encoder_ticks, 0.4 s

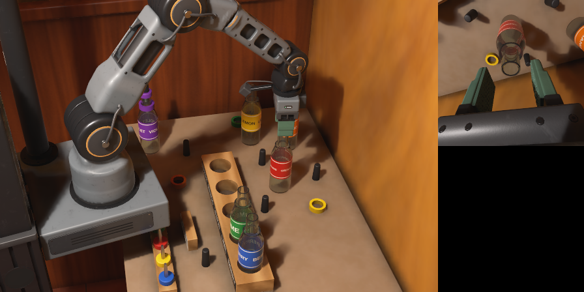R joints -4 32 100 0 47 25, 529 31 214, 0 0 -100, 35 94 0, 50. Torso joints 554. Base. Camera -97 -1098 1178, 29 72 -63, 93 -37 0
2003,2414,3191,2044,2583,2329,50,554,0,0,2048

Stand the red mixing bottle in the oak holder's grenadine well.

2003,2466,3197,2044,2527,2330,36,554,0,0,2048
